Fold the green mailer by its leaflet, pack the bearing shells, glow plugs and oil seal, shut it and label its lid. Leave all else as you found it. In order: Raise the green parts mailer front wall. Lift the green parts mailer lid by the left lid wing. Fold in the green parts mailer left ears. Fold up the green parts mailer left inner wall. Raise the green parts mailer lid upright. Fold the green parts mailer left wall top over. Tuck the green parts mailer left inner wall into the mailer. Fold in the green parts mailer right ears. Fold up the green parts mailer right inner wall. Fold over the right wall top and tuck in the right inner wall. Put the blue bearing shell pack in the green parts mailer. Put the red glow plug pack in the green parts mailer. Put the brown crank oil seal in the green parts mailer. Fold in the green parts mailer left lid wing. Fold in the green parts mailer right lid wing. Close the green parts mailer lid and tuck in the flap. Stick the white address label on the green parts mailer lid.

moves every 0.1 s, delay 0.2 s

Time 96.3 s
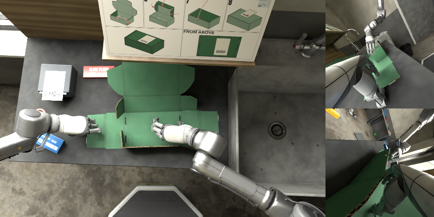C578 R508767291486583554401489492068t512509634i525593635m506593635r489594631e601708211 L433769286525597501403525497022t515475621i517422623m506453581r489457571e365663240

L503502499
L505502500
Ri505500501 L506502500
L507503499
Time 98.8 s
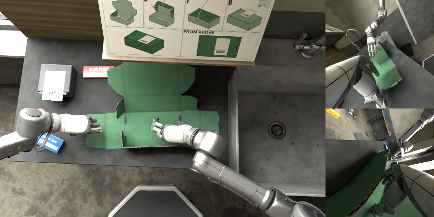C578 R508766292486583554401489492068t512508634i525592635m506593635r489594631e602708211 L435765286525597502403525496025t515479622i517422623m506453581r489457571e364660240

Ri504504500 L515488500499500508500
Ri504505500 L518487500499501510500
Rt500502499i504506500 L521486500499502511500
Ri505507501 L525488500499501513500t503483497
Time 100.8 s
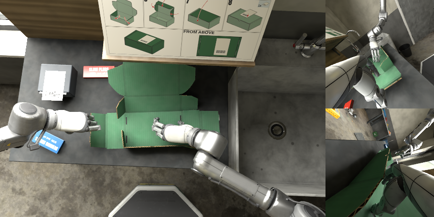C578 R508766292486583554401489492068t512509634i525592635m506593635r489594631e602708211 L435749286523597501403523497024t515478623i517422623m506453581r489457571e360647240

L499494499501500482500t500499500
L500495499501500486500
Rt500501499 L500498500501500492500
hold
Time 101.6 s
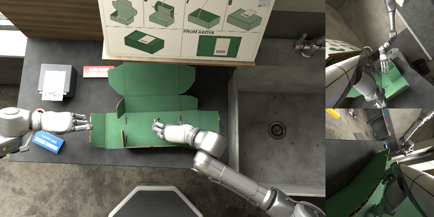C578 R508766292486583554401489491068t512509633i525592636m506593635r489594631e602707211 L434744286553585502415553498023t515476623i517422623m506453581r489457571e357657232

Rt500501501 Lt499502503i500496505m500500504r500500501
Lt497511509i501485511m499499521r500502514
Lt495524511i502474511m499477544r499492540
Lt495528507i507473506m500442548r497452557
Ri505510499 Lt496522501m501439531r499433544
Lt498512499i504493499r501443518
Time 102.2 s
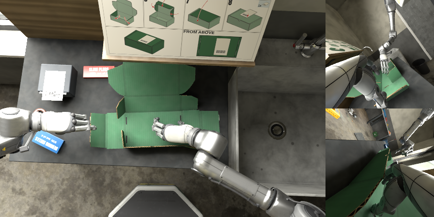C578 R508766292486583554401489492068t512509634i525593636m506593635r489594631e602707211 L434744286553585502415553498043t513487632i518406634m506451604r489459589e357657232

Li502498499m501483500r501476501
Lm500494500r501489498
Ri506509500 L502500500
L512502500500499495500
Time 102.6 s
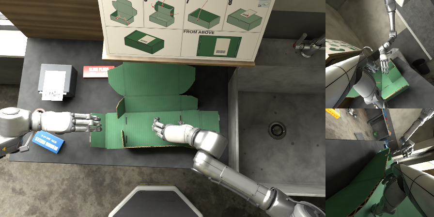C578 R508767292487583554401489492068t512509634i525593635m506593635r489594631e602707211 L434744286553585502415553498104t509510633i524390635m507390635r489393632e357657232

L521506500500499491500
Rt500500499 L522519499500500492500
L518529501501500496500e519529508
L517529501
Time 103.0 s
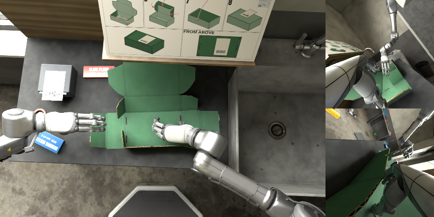C578 R508766292487583554401489492068t512509634i525593635m506593635r489594631e602708211 L439745286558581502419558497104t509510633i524392636m506387636r489387631e359661232

L519521501
L520513500
Rt500500501 L520508500
Ri505510501 L516504501
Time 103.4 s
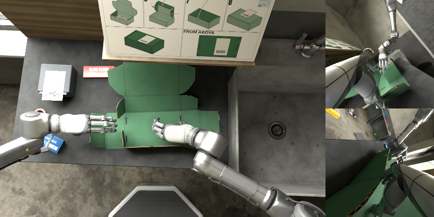C578 R508767292486583554401489492068t512509633i525593635m506593635r489594631e602707211 L447756286561579502421562497104t509510633i524392636m506387636r489387631e366672235

Rt500499501 L512500500
L508494500
Ri506510499 L506486500
L506481500
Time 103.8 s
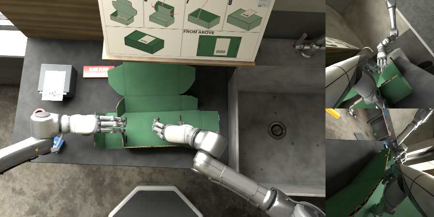C578 R508766292486583554401489492068t512509634i525593636m506593635r489594631e602707211 L454758286561579503421561497104t509510633i524392636m506387636r489387631e369675236

L509478500
Rt500500499 L514476501t500497501
L518474501t501496502
Ri506510499 L523476501t501495502
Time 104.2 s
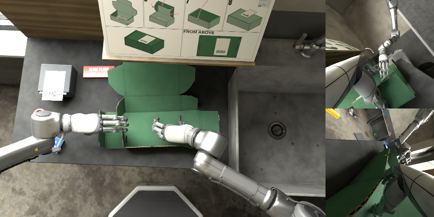C578 R508766292486583554401489491069t512508634i525593636m506593635r489594631e602707211 L457752286561579503421561497104t508513632i524392636m506387636r489387631e366671237

L526480501t501494502
L529485501t501494502
L528490501i501497499m500502500r500502500
L517496501t500495501m500501500r500503500
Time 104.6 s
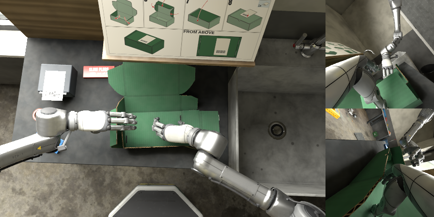C578 R508766292486583554401489492069t512508633i525593635m506593635r489594631e602707211 L466741287561579503421561497104t508512632i524392636m506387636r489387631e366667239

L502500500500500499500t500487503i500502501m500504500r500506500
L485505499t500473504i499511502m500508500e497498498
L472510498t500469503i499514502m500510500r500504500e493496494
Rt500500501 L462515497t501464499i499519501m500511500r500503500
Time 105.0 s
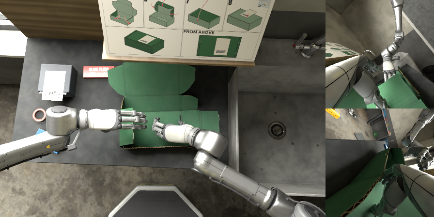C578 R509767292486583554401489492069t512508633i525594635m506593635r489594631e602707211 L474739287561579503421561497100t509507634i525393636m506389636r489390631e368668241

L459518497t500475496i500514500m500509500r500504500
Ri506508500 L465508498t499482495i500511499m500507500r500505500
L473495499t497519497i501500497m500511500r500517500
L474487499t496526499i501493497m500505500r500512500
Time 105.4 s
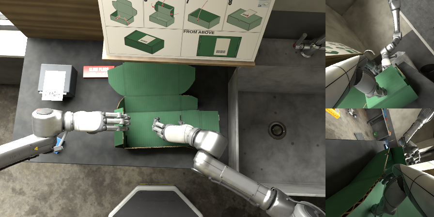C578 R509766292486583554401489492069t512508634i525594635m506593635r489594631e602707211 L459744286561579503421561497046t515469636i524413638m506402635r489395631e365667237

L472484498t496526500i501489498m500499500r500504500
L473484498t498515500i500488500m500492500r500493500
Ri506505500 L477487498t499509500i500491500m500492500r500492500
L487493499t499505500
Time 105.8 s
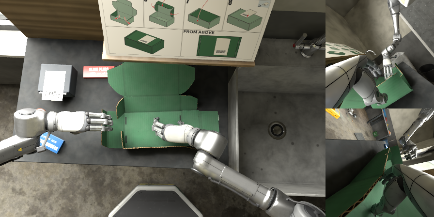C578 R508767292486583554401489492069t512509634i525595635m506593635r489594631e602707211 L447740286561579503421561497063t512488634i525410635m506409636r489408631e359661233

hold
hold
Ri505504499
R500506499t500500499 L502499499500499500500
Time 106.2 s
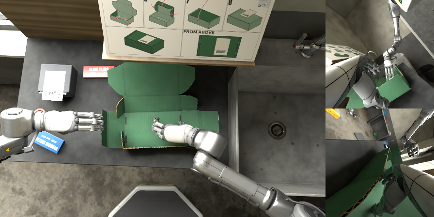C578 R508766292487583554401489492069t512508634i525595635m506593635r489594631e602707211 L441737285561579503421561497080t511497634i525401635m506401636r489401631e356657231

R500495501499501497500 L509498493499492502500
R501482503497503499500i505503500 L517497485499485504500
R503476505494507502500i501499501 L521495479499483504500
R506480505490511504500i496496501 L522494478499482504500
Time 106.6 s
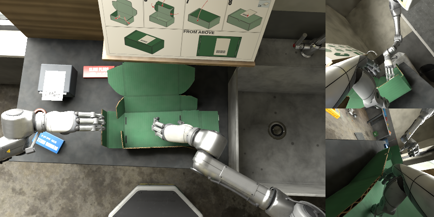C578 R508766292488584553401490492070t512509634i528597635m506593635r489594631e601707211 L442737285560580505421561493080t511497634i525401635m506401636r489400631e355657229

R508487507488513505500i495495500 L523494479499482504500
R508491508487513506500i496497500 L524495480498482505500
R508494507487513506500 L524496480498482505500
R508494507487514506500 L523496481499481505500
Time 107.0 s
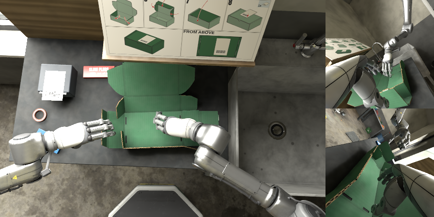C578 R510758294490590543401485508069t512508633i526595635m506593635r489594631e602707211 L451735277552583517422555471080t511497634i525401635m506401636r489400631e349663213

R508495506488514506500 L524497484499481504500
R508495506488513506500 L526498488498481504500
R508496506488513507500 L530501494497481504500
R508496507488513507500 L533504499497481504500
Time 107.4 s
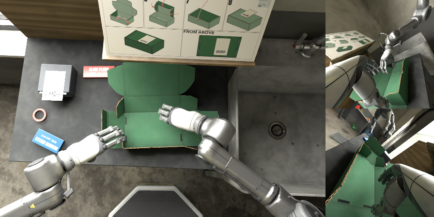C578 R513756297488595528407479531069t512508633i525594635m506593635r489594631e600708211 L460734270541588526428548450080t511497634i525401635m506401636r489400631e356689190

R508497507487513506500 L536505503496481504500
R508496506487513506500 L538506505495481504500
R508496506488514506500 L538506506495481504500
R508496506488514506500 L538506506494482504500
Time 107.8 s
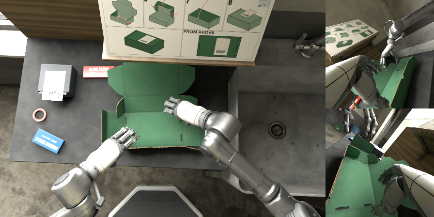C578 R516755299482598512418478552069t512508633i525594635m506593635r489594631e598709211 L473736269528591530443541429080t511497634i525401635m506401636r489400631e381713178

R508497506487513506500 L538506506494482503500e573522506
R508497506487513506500 L539506506495482503500e561514516
R508496506488513506500 L538507506495482504500e550507526
R508496505488513506500 L537509506494483504500e541501533
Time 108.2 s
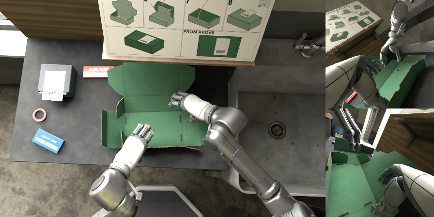C578 R520753301473596498432483571069t512508633i525594635m506593635r489594631e596711211 L488739272516595528462532413080t511497634i525401635m506401636r489400631e412727177

R507497505488513506500 L533519506495485503500e527498536
R507497505487513505500 L525531506497488502500e518497529
R507497506487513505500 L513539505498493501500e508498513
R507496506488513506500 L504540503e500499502
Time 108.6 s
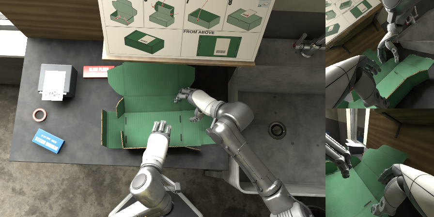C578 R523752304462592487449491585069t512508633i525594635m506593635r489594631e595711211 L504744275504597522484523404080t511497634i525401635m506401636r489400631e430728189

R507496505488514506500 L499533501e496500499
R507497504488514506500 L498524501e497501499
R507497504488513506500 L498513503e499500502
R508497505487513506500 L498504505e500499505
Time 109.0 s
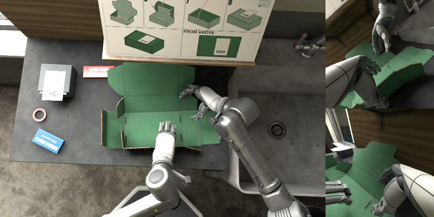C578 R526751306450584478467505594069t512508633i525594635m506593635r489594631e593712212 L507761277502598521490521403080t511497634i525401635m506401636r489400631e432728192

R508497505487513506500 L498499506e500499506
R507497505488513506500 L499499505e501499506
R507497504488513506500 L499499502
R507497504487513505500
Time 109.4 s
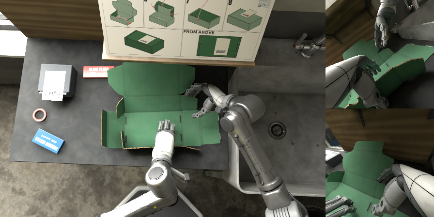C578 R529749308438574474485521597069t512508633i525594635m506593635r489594631e591713212 L507764279502598521490521403080t511497634i525401635m506401636r489400631e431728193

R507497504487513505500 L499499499
R507497504488513506500
R508497504488513506500
R507497503488512505500
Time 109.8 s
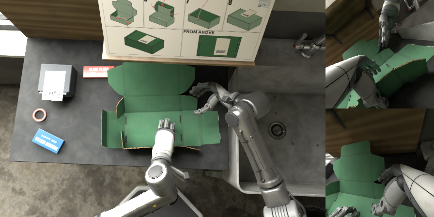C578 R532748310427563474501539592069t512508633i525594635m506593635r489594631e590713213 L507764280502598521490521403080t511497634i525401635m506401636r489400631e431727194

R503497502493508503500
R500499500498503501500
R499499499
hold
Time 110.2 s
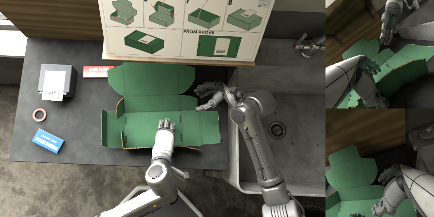C578 R535747312418553479512553584069t512508633i525594635m506593635r489594631e589714213 L507764280502598521490521403080t511497634i525401635m506401636r489400631e431727194

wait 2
L499499499
R499498498
L498499499
R499499499
L499499499
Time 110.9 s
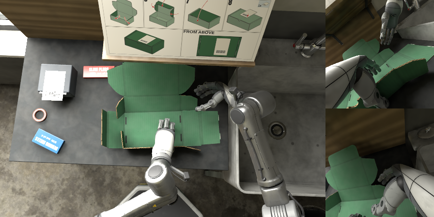C578 R535747312418553479512553584069t512508633i525594635m506593635r489594631e589714213 L507764280502598521490521403080t511497634i525401635m506401636r489400631e431727194

hold
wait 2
R502498500495505503500
R506497502489511505500
R507497503487513506500
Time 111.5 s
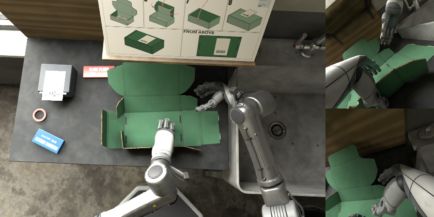C578 R535747312417552479513554583069t512508633i525594635m506593635r489594631e589714213 L507764280502598521490521403080t511497634i525401635m506401636r489400631e431727194

R507497504487513506500
R507497504488514506500
R506498505489513506500
R502502513493508503500
